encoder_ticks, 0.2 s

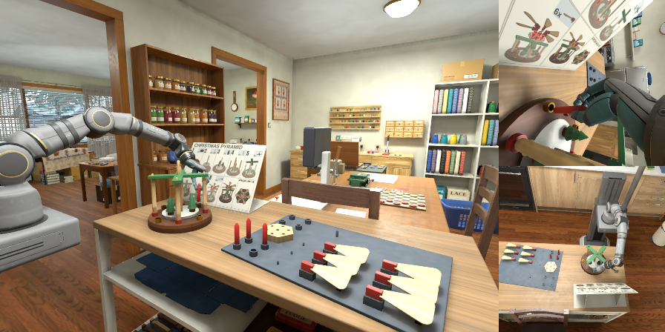R joints -6 61 -19 53 -31 71 60, 584 -159 948, -41 -22 -88, 47 -88 1, 7, tips 12 30 104, 20 50 105, 5 51 105. Torso joints 578. Base. Camera -148 -849 1190, 84 52 -16, 53 -85 0
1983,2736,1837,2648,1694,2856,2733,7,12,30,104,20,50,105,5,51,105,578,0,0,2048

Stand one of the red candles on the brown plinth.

1982,2739,1831,2646,1702,2863,2767,0,14,38,102,19,45,103,5,47,104,578,0,0,2048
